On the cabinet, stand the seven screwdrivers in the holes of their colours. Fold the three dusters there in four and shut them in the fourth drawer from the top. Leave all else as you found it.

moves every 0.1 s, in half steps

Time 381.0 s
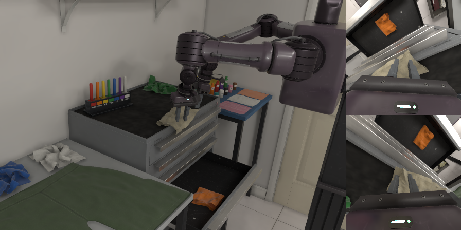C522 R539629610482598498515501401024e617532632 L520629566493598516407500463026e520537485

R496472497498494501500 L511476491498510508509
R493480495496490502500 L511484491497516515500
R490492494496490500495 L511494491497520520504
R485496494494488501500 L510498490498522522500
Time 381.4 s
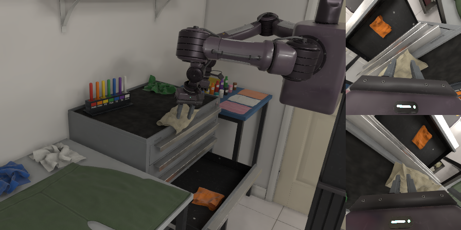C522 R537625609482598494522498403016e617530632 L522626564484597516404488476039e520534485

R485496494494486501497 L510498490499524523504
R485496494494484501500 L511498491497526524500
R485496494495484503496 L513496491497526524504
R487496493493486504500 L513498491497524524500e503488514
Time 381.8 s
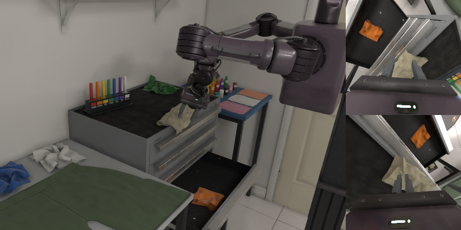C522 R533625608482597487534494406009e615531631 L524626563469593519405470495047e520532486

R487496493492486502500 L511496491497524524504
R486496496494486501500 L512496493497524524500
R485496494494486501500 L511498491497526524504
R487496493494486501500 L511496491497526524500
